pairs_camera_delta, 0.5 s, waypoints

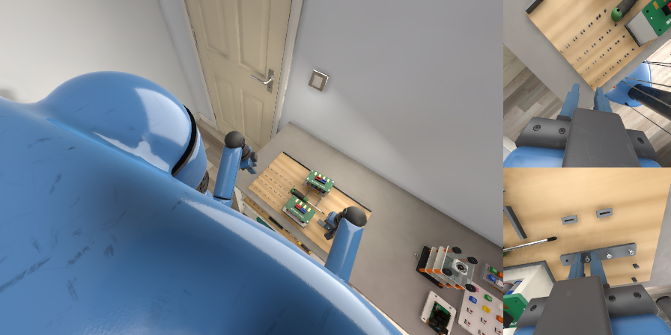R 372 286 803, 0 48 88, 75 58 -32, 15. L 8 4 817, 32 47 82, -5 88 -48, 30. Base. Camera 874, 0 -48 -88

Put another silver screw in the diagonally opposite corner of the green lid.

R: rotation rx=+0.1 ry=-0.1 rz=+0.7 grip=-15 | L: position x=+0 y=+0 z=+0 | base forward=+0 left=+0 turn_left=+0.0
